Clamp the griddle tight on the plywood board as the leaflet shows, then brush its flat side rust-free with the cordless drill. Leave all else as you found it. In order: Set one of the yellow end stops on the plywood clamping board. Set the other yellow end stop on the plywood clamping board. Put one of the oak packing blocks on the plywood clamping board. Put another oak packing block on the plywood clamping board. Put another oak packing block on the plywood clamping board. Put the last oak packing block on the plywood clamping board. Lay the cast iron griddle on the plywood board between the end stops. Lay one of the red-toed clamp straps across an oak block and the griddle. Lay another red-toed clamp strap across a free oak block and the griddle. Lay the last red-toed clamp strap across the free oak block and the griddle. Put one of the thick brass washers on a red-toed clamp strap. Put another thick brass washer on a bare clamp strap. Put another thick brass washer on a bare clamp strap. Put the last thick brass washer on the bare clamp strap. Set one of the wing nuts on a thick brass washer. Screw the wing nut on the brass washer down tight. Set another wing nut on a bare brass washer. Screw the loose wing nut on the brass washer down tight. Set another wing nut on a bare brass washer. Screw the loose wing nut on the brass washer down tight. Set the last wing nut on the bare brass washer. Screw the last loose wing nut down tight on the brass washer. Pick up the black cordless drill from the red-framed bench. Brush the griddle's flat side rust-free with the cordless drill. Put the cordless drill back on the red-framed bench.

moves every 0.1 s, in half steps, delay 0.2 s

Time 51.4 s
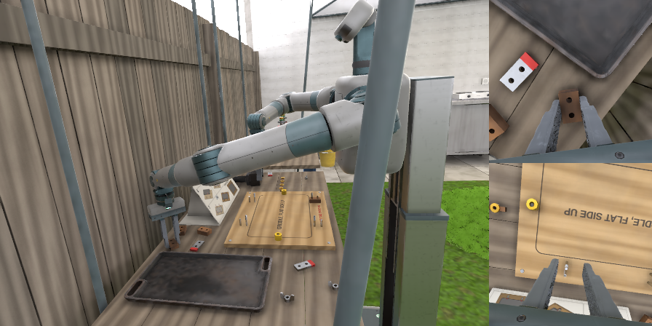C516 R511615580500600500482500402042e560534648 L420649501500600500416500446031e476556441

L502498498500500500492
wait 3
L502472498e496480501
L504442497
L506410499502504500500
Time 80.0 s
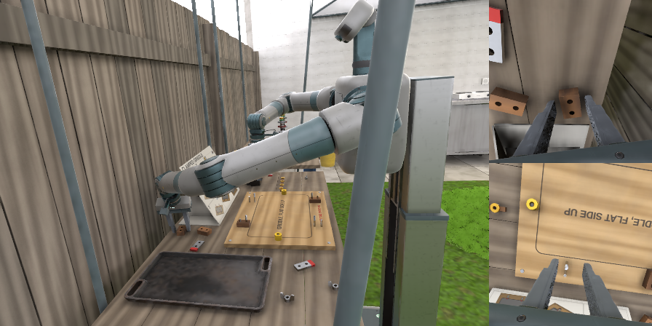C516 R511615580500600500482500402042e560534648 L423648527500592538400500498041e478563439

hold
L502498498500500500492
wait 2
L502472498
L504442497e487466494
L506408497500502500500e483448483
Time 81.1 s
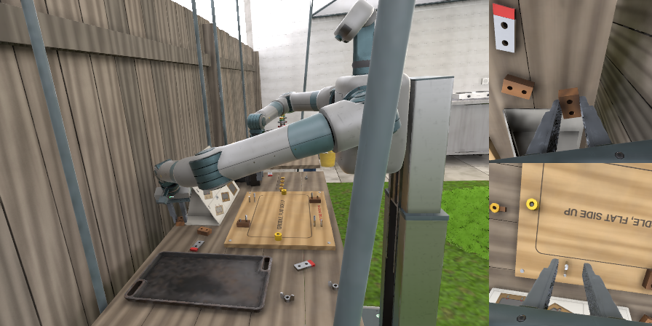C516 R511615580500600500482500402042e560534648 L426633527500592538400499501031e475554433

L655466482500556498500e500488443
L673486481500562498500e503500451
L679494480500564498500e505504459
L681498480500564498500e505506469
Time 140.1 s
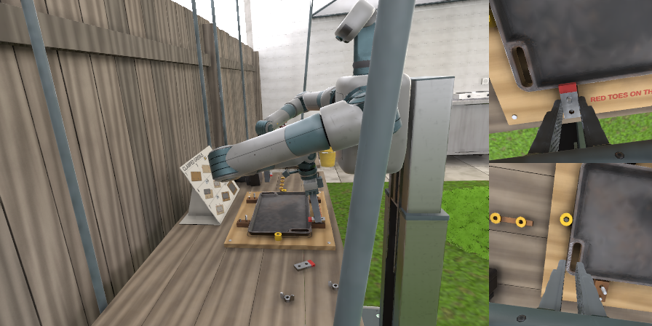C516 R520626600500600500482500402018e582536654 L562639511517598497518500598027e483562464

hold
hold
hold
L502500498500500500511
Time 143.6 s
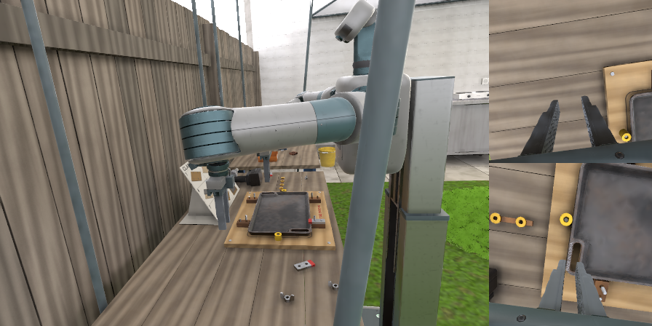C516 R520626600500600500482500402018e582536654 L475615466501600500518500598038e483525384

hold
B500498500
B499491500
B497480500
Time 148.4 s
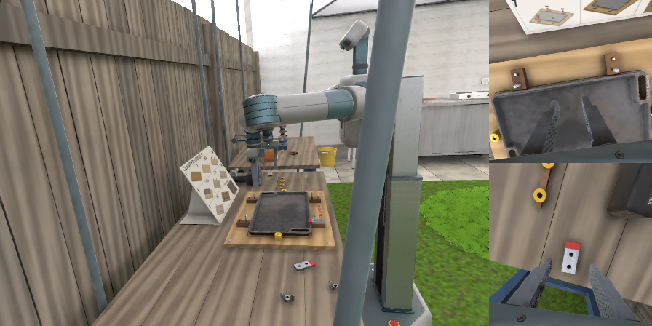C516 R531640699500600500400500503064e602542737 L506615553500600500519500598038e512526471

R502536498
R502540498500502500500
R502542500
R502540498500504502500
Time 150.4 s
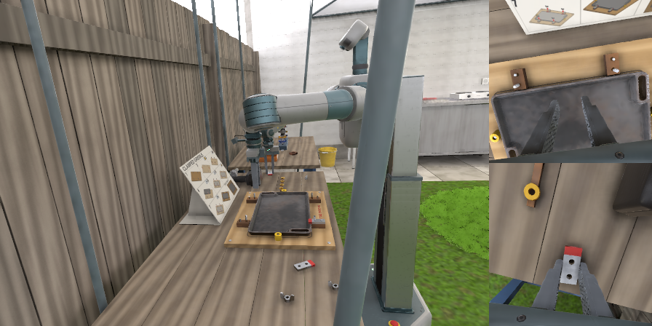C516 R531647699500600500400500506027e600546736 L505615553500600500519500598038e512526471

R511406415500530500500e475474495
R513438375500542500500e448494483
R515464349500552500500e421510470
R518484334500558498500e403522459
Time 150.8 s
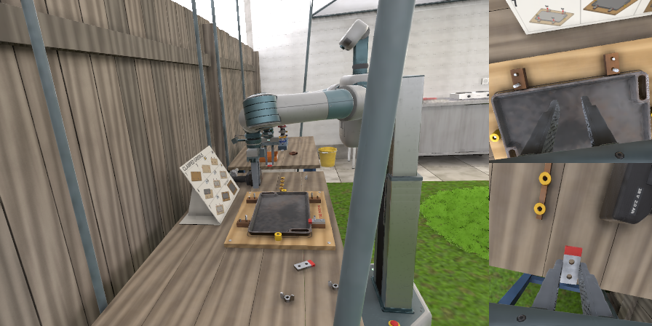C516 R532631694500600500401500512027e601539737 L506615553500600500519500598038e512526471

R521494327498560498500e393530449
R523498327498562500500e384534436
R527498326498562500500e380538425
R531498327500562500500e376542413
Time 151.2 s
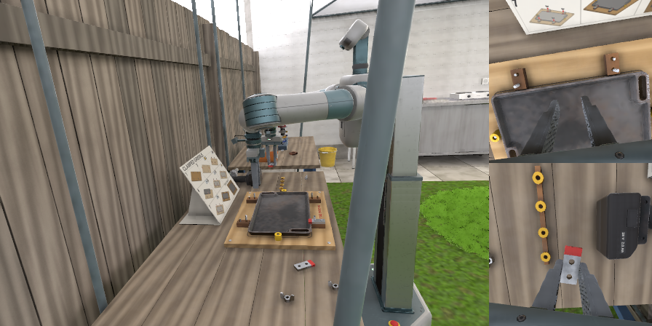C516 R533627669500600501409500541027e588541732 L505615553500600500519500598038e512525471

R537496326498562500500e378544403
R547498328498564500500
R554498333498564500500
R565498337498564500500
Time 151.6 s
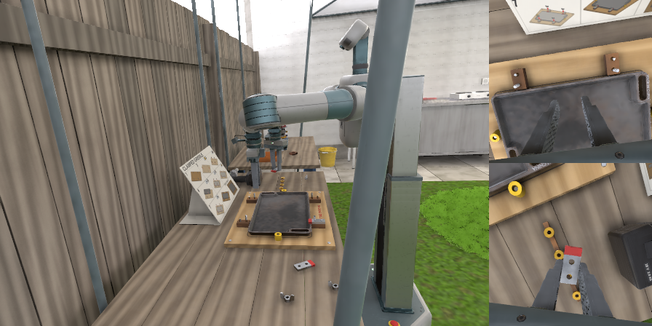C516 R538627642500600501427500568027e569548719 L505615553500600500519500598038e512525471

R572498340500562500500
R579496343500562500500e410568346
R585498346500562500500e421570336
R589498347498562500500e429558326
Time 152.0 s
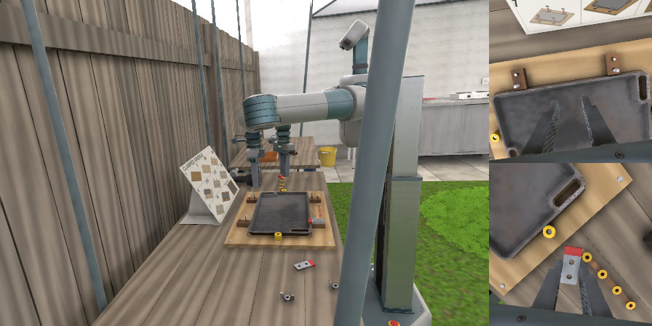C516 R547627616500600500454500589027e552558700 L505615553500600500519500598038e512525471

R590498349498562500500e435540317
R590498351498562500500e438510308
R588500360498558500500e453508315
R571516389500548500500e477520354
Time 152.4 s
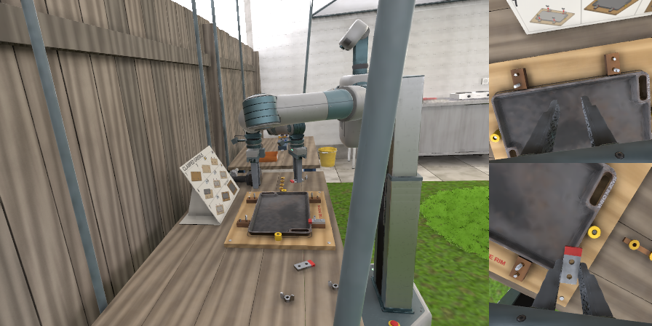C516 R560627591500600500486500599027e539567672 L505615553500600500519500598038e512526471

R551530423500534498500e499534405
R529528458
R515518483
hold
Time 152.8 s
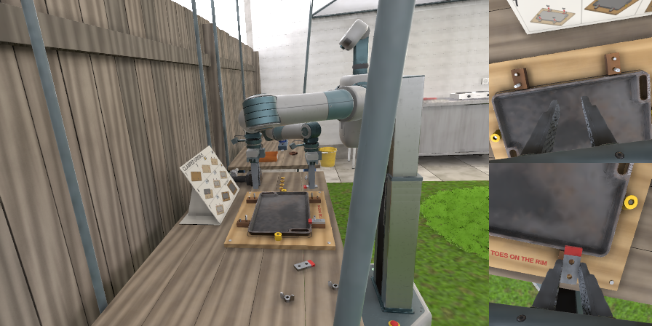C516 R572630571500600501515499599027e534571645 L505615552500600501519499598038e512526471

hold
hold
hold
R502498502500500502500
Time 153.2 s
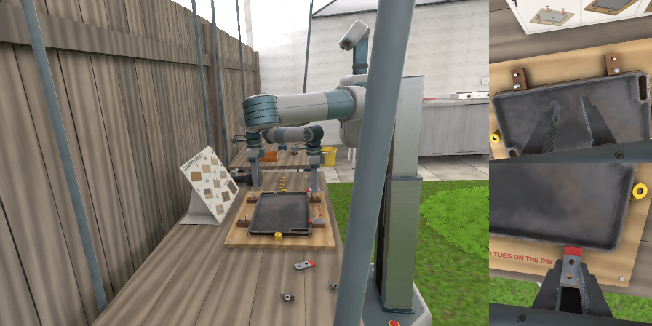C516 R573632570501600500517500598027e534572644 L505615553500600500519500598038e512526471

hold
R502500502
R503504504500500500500
R503510504
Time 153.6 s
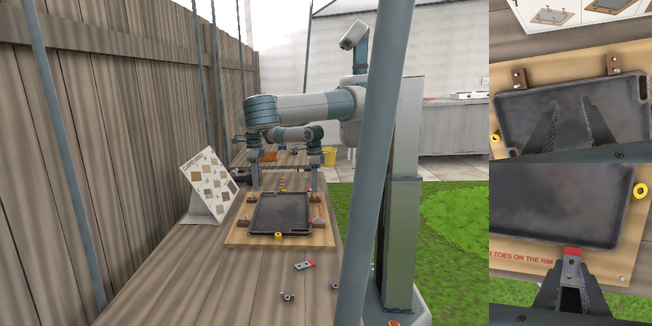C516 R573632569500600500517500598027e534572643 L505615553500600500519500598038e512526471

R503512504
R503512504
R502512502
R502512502
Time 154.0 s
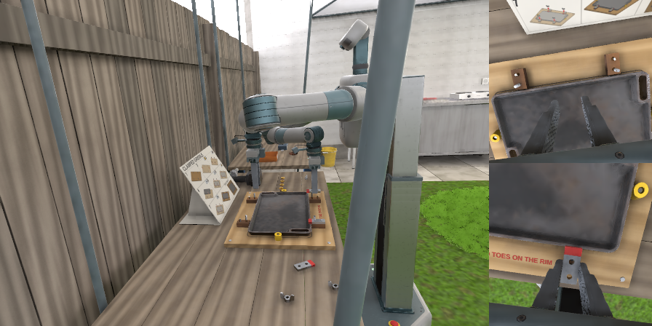C516 R573633570500600500517500598027e534573644 L505615553500600500519500598038e512526471

R502512502
R502512502
R502514502
R502514502
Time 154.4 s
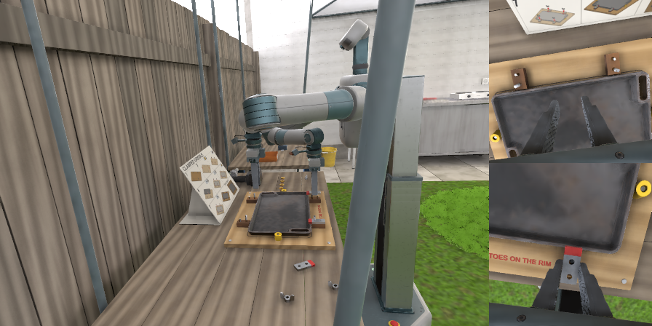C516 R573635570500600500518500598027e535575645 L505615553500600500519500598038e512526471

R502514502
R502512502
R502512502
R502512500
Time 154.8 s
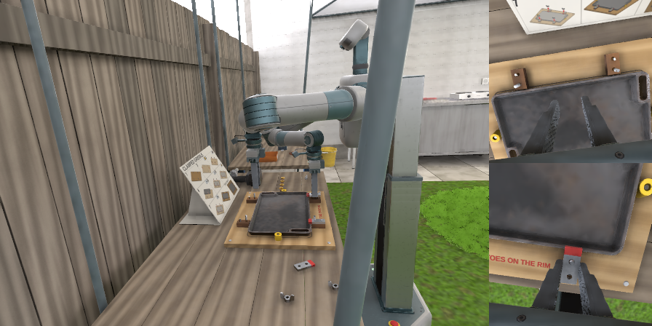C516 R573638570500600500517500598027e536576645 L505615553500600500519500598038e512526471

R502512500
R502510502
hold
R502502502
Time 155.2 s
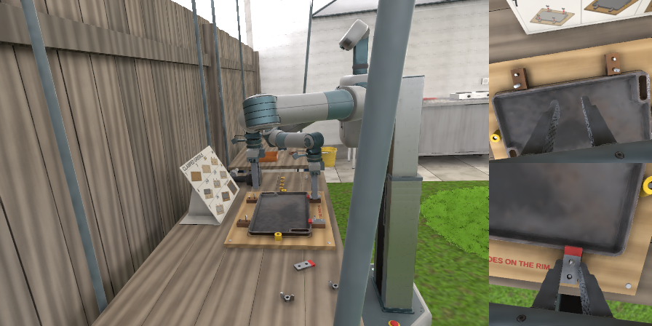C516 R573640570500600500517500598027e536577645 L505615553500600500519500598038e512526471

hold
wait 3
R503498504
R503500504
hold
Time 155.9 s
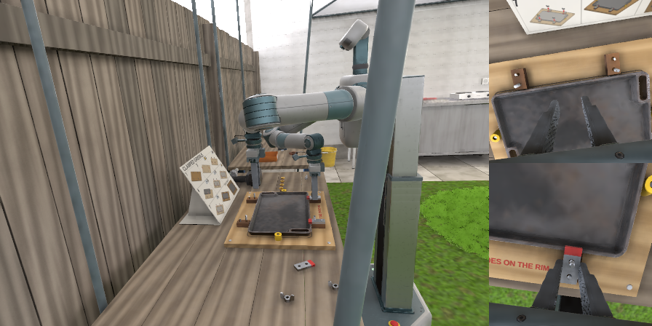C516 R573641570500600500517500598027e537578646 L505615553500600500519500598038e512526471

hold
R503500504500500500511 L513502469500494500526
L524506434500488500500
L537512393500482500500
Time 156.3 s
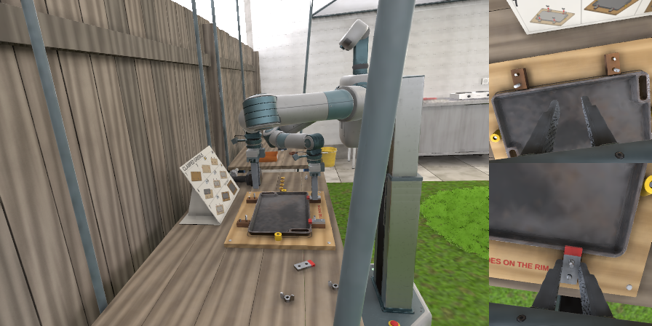C516 R573641570500600500517500598027e537578646 L505615553500600501519500598038e512526471

R502496500 L545516368500478500500
R502482500 L550518352500476500500
R502462502 L551518348500474500500e611510363
R502442502 L553518348498474500500
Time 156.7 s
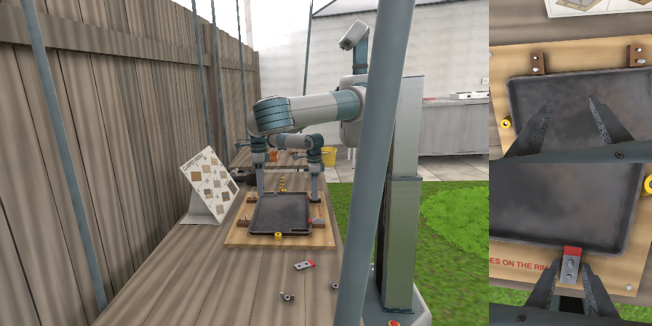C516 R573641570500600500517500598038e537578646 L510617536500600501509499600064e520527457

R502428502 L553518348498474500500
R502432502e477456488 L553520346498474498500
R502442502e473446489 L553518346500474498500
R502462502e477454494 L553518346500474500500
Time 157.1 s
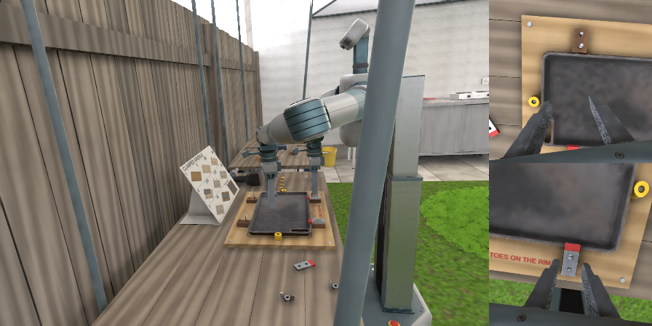C516 R573632570500600500517500598038e535574645 L518620512500600501495499600064e539529436

L553518346498474500500
L553518346498474500500
L553520346498474500500
R500498502 L551524350498474500500
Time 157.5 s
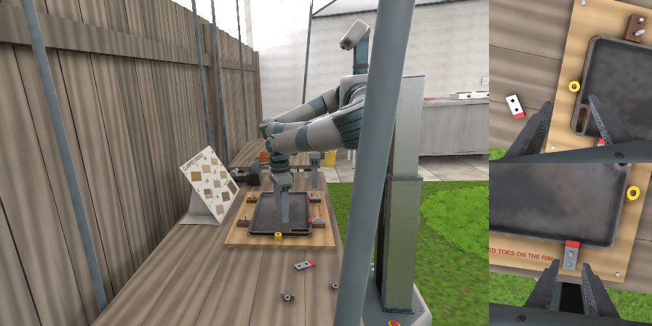C516 R573626570500600500517500598038e532567643 L526624487500600501481499598064e566531419

L549530361498476500500
L540544385498480500500e599506488
L531558415498486500500e560504493
L519566448498490500500e520506498
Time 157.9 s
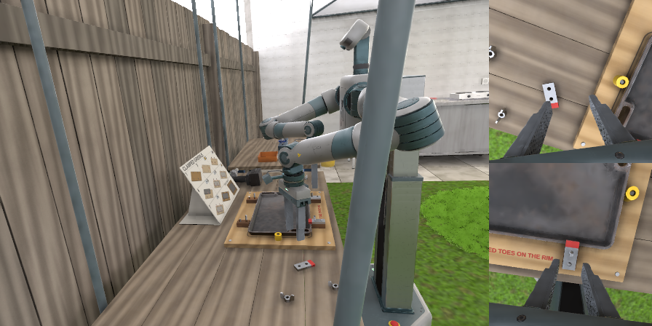C516 R573626570500600500517500598038e532567644 L533628464500600501467499595064e592532411

L511564472
L506544487
L503524495500500500500
hold
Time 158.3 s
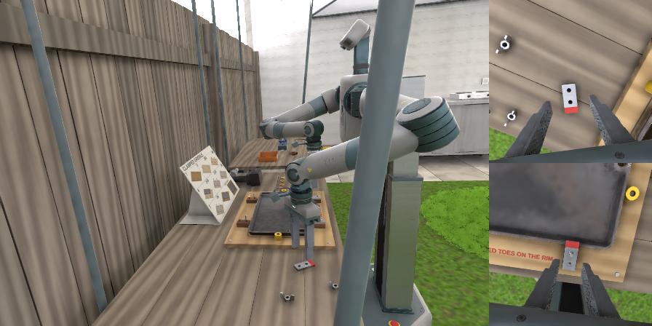C516 R573626570500600500517500598038e532566644 L536638455500600501462499593064e599533410

hold
L504498501
hold
hold
hold
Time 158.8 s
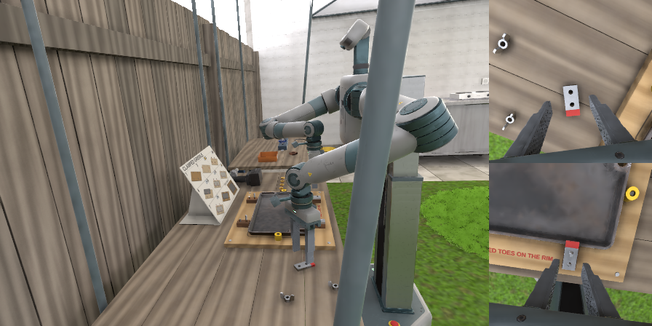C516 R573626570500600500517500598038e532567644 L536640454500600501462499593064e598533410

L503496504
hold
L501496504
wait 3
L502510502500502500482
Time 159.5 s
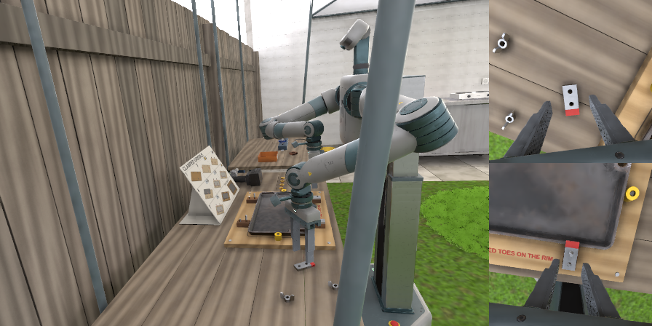C516 R573626570500600500517500598038e532567644 L536640454500600501462499593064e598533410

L502524502
L502536502500504500500
L500540502500504500500
L500540502498506500500
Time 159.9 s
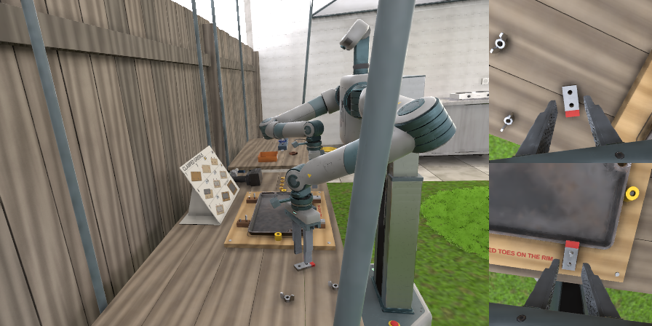C516 R573626570500600500517500598038e532567644 L536642454500600501463499593046e597533410

L502538502
L503526504
L502514502
hold
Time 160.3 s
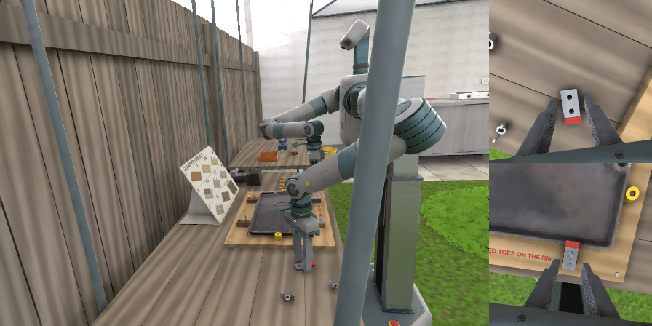C516 R573626570500600500517500598038e532567644 L536649455500600500466500594046e591533411

L502500502500502500475
hold
hold
hold
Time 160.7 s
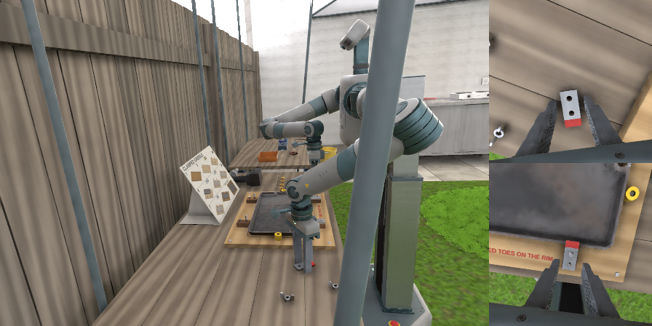C516 R573626570500600500517500598038e532567644 L536650455500600500466500594032e590533411

hold
L500498502500500500492
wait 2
L502470500
L502440502
L499406504
L496388513500502500500
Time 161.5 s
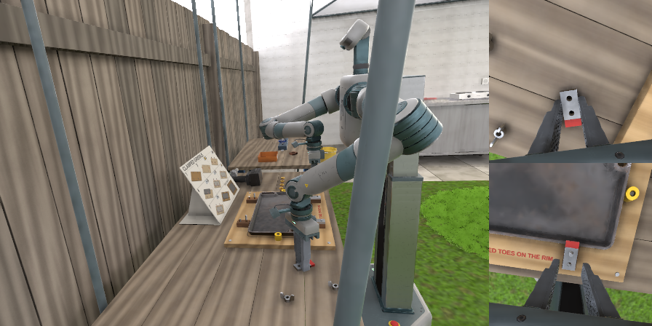C516 R573626570500600500517500598038e532567644 L536650455500600500467500594027e590533411

L477390541500508500500
L454406572500516500500
L430438605500522500500
L414466626500528500500
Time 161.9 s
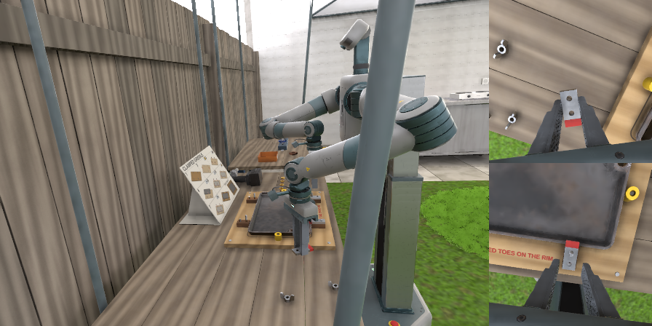C516 R573626570500600500517500598038e532567644 L535634456500600500467500595027e597532410

L408484639500530500500
L405492646500530500500
L406496648500530502500e320498580
R504498501 L405496648500530502500e328502593
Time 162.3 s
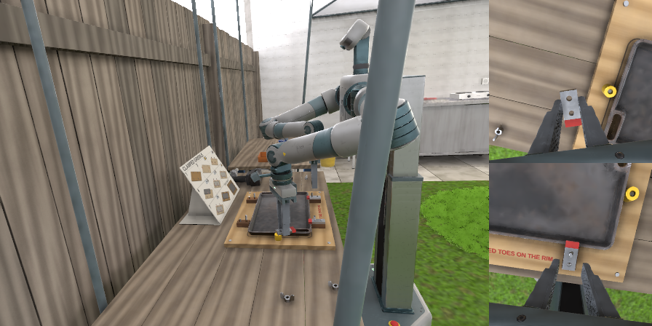C516 R573626570500600500517500598038e532567644 L522627474500600500481500598027e576532415

L403496648500532502500e338498601
L405496646500532500500e348500612
L405496646500532502500e360502620
L408498639500530502500e376506621
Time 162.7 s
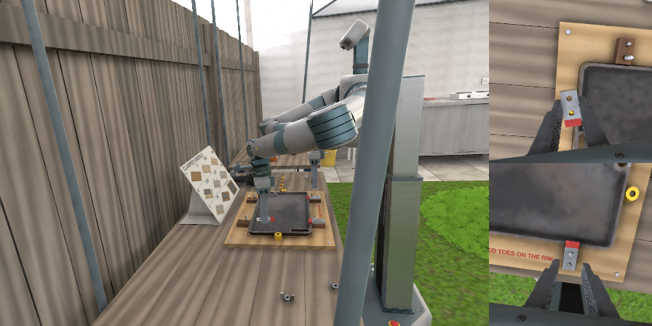C516 R573626570500600500517500598038e532566643 L507627497500600500497500600027e549532428

L427514613502524502500e405514603
L450530581502516502500e435520577
L474530546
L490518520500504502500
